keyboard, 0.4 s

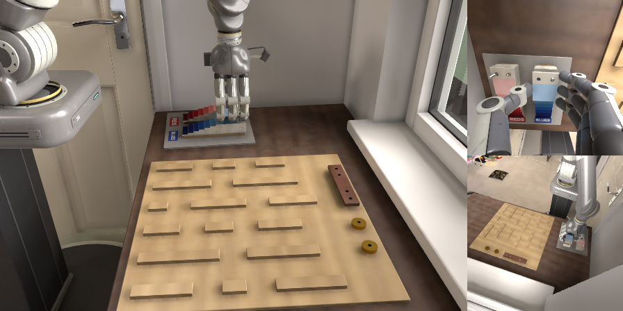R -17 468 1060, 0 100 0, 8 0 -100, 46, tips 0 -36 176, 30 34 178, 0 34 178, -30 34 178. Camera 548, -1 50 87, 100 2 0

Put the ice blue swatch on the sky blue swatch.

> f6 s1 x15
